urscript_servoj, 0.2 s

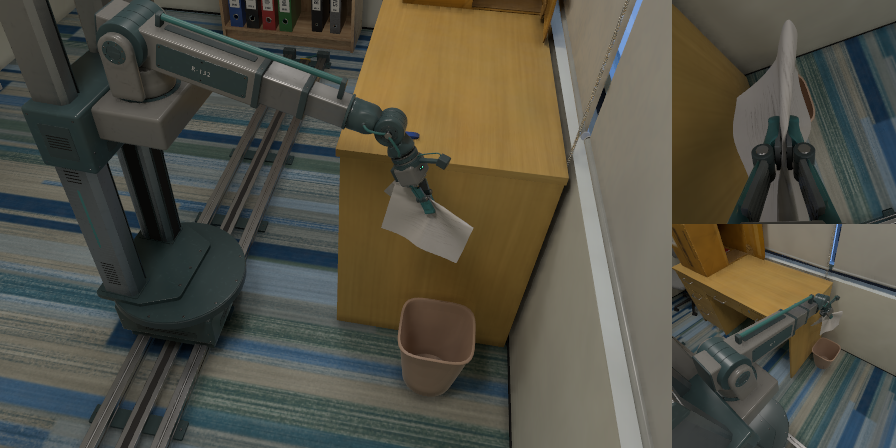R joints 0 77 85 75 -8 -46 -162, 769 -24 722, 51 -11 -85, -23 -97 -2, 2. Torso joints 567. Base. Camera 804 -1091 1674, -17 69 -70, 97 25 1
servoj([-0.0006, 1.3414, 0.085, 0.075, -0.1483, -0.8103, -2.8321])
rq_move(251)
set_torso([0.567])
set_base([0.000, 0.000, 0.0000])

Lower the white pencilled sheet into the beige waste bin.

servoj([0.0077, 1.2777, 0.113, 0.103, -0.1125, -0.8719, -2.8410])
rq_move(255)
